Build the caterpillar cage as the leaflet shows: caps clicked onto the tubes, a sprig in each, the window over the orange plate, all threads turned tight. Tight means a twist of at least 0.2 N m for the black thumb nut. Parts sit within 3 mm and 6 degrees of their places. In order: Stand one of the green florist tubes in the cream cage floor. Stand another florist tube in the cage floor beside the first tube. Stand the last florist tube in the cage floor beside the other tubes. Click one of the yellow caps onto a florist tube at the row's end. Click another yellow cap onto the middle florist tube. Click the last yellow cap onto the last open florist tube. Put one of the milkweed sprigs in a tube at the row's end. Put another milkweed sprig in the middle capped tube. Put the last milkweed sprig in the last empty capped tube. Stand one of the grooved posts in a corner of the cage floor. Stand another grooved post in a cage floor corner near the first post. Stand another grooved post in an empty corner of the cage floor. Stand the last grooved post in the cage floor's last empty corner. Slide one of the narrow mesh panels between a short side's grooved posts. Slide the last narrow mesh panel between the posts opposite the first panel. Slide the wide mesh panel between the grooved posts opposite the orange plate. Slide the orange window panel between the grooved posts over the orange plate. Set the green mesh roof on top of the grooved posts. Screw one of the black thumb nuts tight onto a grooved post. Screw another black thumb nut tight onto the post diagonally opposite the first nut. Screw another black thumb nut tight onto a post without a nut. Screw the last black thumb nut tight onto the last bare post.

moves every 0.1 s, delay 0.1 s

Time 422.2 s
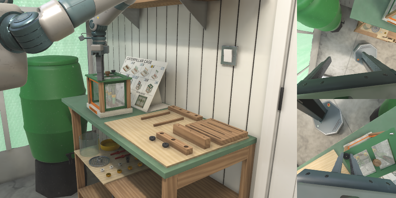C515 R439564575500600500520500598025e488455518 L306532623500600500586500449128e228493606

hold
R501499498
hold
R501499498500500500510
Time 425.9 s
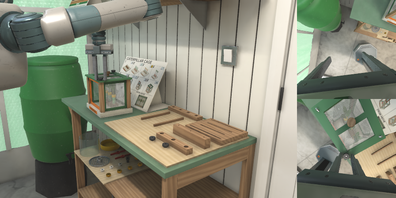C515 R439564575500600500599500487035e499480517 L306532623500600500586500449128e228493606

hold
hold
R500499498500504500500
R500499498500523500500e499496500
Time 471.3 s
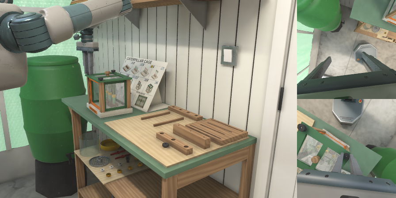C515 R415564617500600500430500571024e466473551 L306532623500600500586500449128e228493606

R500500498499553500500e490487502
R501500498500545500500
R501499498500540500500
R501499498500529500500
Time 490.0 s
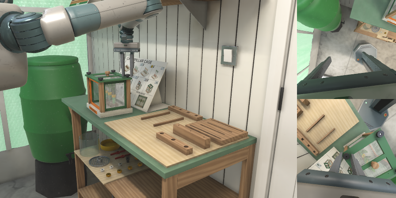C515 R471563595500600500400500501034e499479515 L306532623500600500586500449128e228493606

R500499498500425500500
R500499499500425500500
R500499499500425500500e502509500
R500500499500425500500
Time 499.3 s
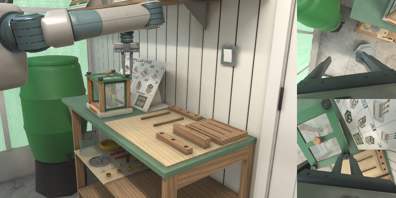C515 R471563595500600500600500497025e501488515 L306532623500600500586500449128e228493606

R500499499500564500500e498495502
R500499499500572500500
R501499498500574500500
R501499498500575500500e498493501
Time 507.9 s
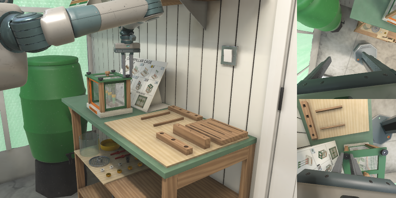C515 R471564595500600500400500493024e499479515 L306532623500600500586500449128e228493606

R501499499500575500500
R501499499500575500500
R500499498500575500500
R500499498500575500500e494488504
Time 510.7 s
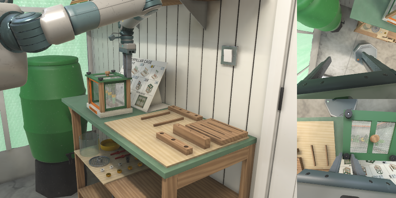C515 R471564595500600500441500581034e498475516 L306532623500600500586500449128e228493606

R500500499500430500500e502511502
R501500498500431500500
R501499499500431500500
R500499498500431500500
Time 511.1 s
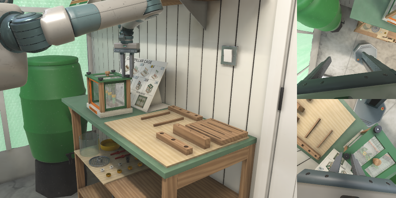C515 R472564595500600500401500516034e499479516 L306532623500600500586500449128e228493606

R500499499500430500500e502510501
R500499498500430501500
R500499499500430501500
R500500498500430500500e501508502
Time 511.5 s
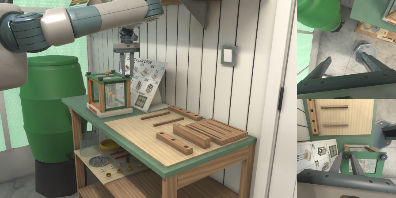C515 R472564595500600500418500442034e500482515 L306532623500600500586500449128e228493606

R500499499500430500500
R500499499500430500500
R500499498500431500500
R500500498500431500500e501508501
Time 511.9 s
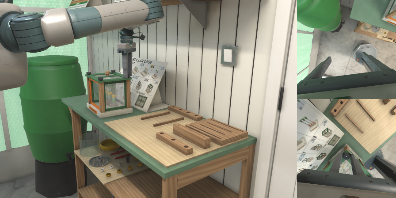C515 R471564595500600500483500401034e500484515 L306532623500600500586500449128e228493606

R501500498500430500500
R501499499500430500500
R501499499500434500500
R500499498500452500500e500505502
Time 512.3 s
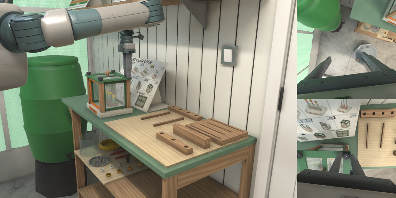C515 R472564595500600500556500417034e501487515 L306532623500600500586500449128e228493606

hold
R500499498
R500499499500497500465
hold
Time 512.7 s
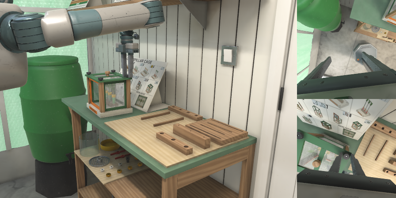C515 R472564595500600500574500433034e501487515 L306532623500600500586500449128e228493606

hold
hold
R500500498500504500500
R500500498500523500500
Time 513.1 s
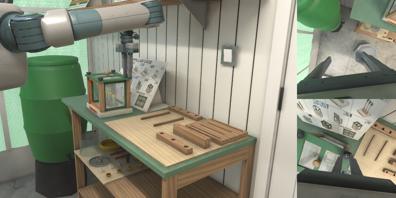C515 R472564595500600500574500433024e501487515 L306532623500600500586500449128e228493606

R500500498500546500500e499496500
R500500499500563500500
R500500499500571500500
R501500499500573500500e498493501
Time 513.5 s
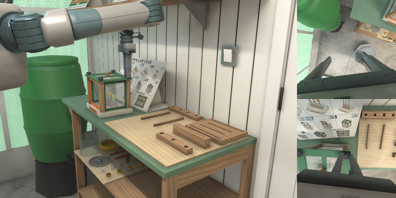C515 R471564595500600499525499403024e500485515 L306532623500600500586500449128e228493606

R501500498501574500500
R501500498501574500500
R501500498500574500500
R500500499500574500500e497492502
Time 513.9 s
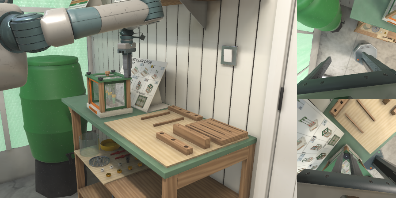C515 R471564595500600500446500416024e500483515 L306532623500600500586500449128e228493606

R500500499500574500500
R500500499500574499500
R500500499500574499500
R501500499500574500500e496490503
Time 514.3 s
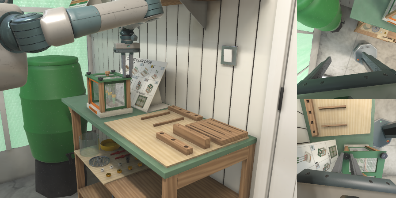C515 R471564595500600500402500483024e499480516 L306532623500600500586500449128e228493606

R501500498500574500500
R501500498500574500500
R501500498500574499500
R501500498500574499500
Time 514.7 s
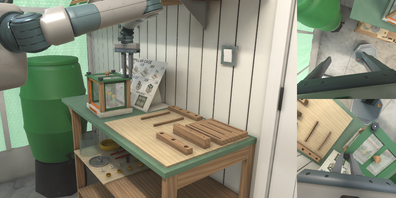C515 R471564595500600500420500561024e498477516 L306532623500600500586500449128e228493606

R501500498500574500500e495489503
R501500499500574500500
R501500499499572500500
R501500499499564500500
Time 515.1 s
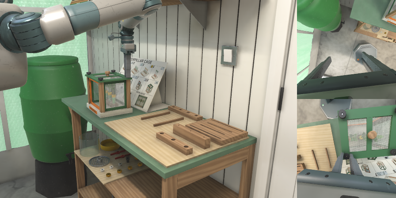C515 R471564595500600500490500599024e497473516 L306532623500600500586500449128e228493606

R501500499500554500500
R501500499500546500500
R501500499500540500500e495491503
R500500499500529500500
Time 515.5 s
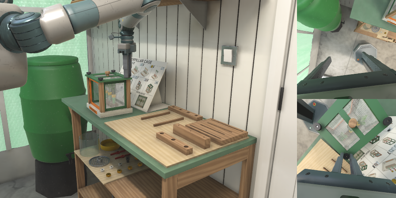C515 R472564595500600500544500590024e496471517 L306532623500600500586500449128e228493606

hold
R500499499
hold
hold
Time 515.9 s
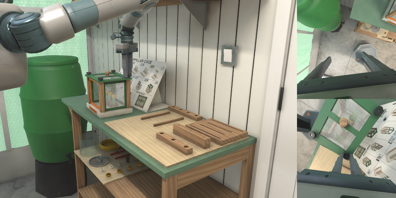C515 R472564595500600500556500583024e495469517 L306532623500600500586500449128e228493606

R500499499500501500520
hold
hold
hold
hold
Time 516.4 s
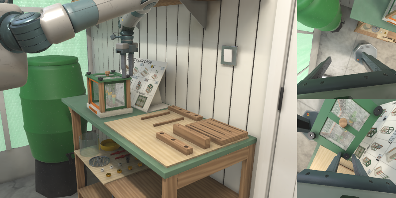C515 R471564595500600500557500582044e495469517 L306532623500600500586500449128e228493606

hold
R498489494
R495479489
R488467476
R482460463
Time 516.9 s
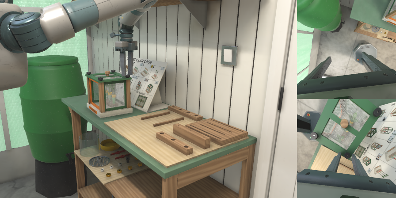C515 R470559592500600500557500582044e495466514 L306532623500600500586500449128e228493606

R477456454
R474454450
R474455449
R474456451
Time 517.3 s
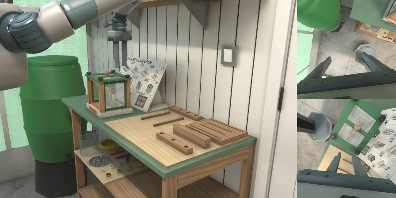C515 R462545578500600501557499582044e496457501 L306532623500600500586500449128e228493606

R479463458
R483472467
R490483480
hold
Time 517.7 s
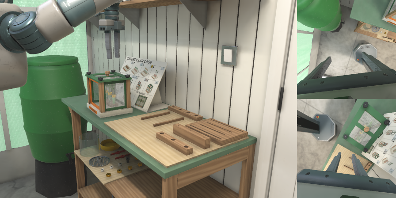C515 R456534566500600501557499582044e496452492 L306532623500600500586500449128e228493606

R499497496
hold
hold
hold
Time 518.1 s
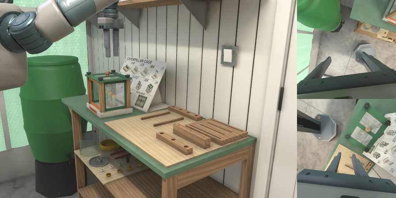C515 R456534566500600500557500582044e496451492 L306532623500600500586500449128e228493606

hold
hold
hold
hold
hold
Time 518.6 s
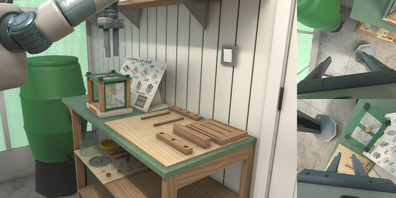C515 R456534566500600500557500582044e496451492 L306532623500600500586500449128e228493606

hold
hold
hold
hold
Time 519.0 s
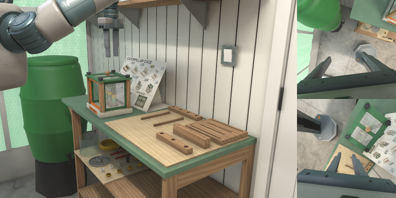C515 R456534566500600500557500582044e496451492 L306532623500600500586500449128e228493606

done
